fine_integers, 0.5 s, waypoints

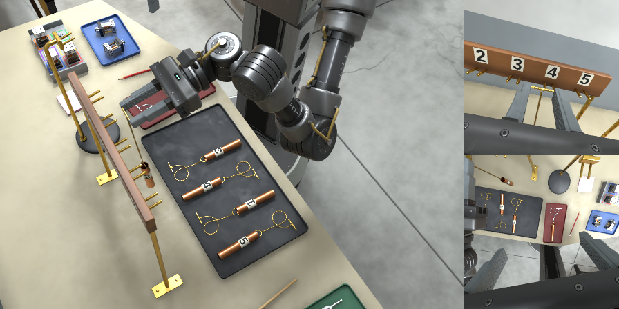R 457 -35 486, 0 0 -100, 0 -100 0, 110. L 616 96 378, 90 -38 -21, -38 -92 0, 34. Base. Camera 937 528 1080, -44 -28 -85, -59 81 4
45662,-3525,48592,-31406,-22,16,11000,61550,9624,37805,22260,-4448,17978,3384,0,0,0

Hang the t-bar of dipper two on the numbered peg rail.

45668,-3421,48570,-31413,-26,12,11000,64468,16128,37703,23052,-4568,17107,2413,6,0,0
